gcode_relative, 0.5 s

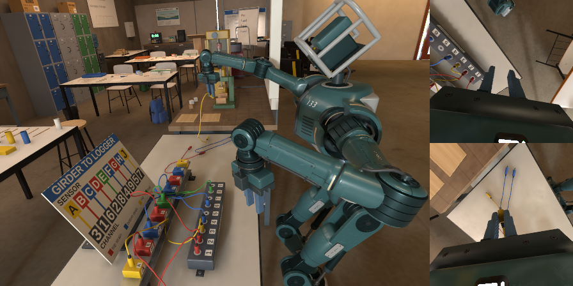R 544 -445 303, -7 -11 -99, -89 46 1, 12. L 322 406 225, -8 -6 -100, -64 77 0, 29. Base. Camera 333 968 672, 14 -90 -42, -99 -12 -6

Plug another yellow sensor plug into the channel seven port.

T1 G91 G1 X-1.9 Y25.6 Z98.3 A22.6 B-11.9 C-17.2 S0.5
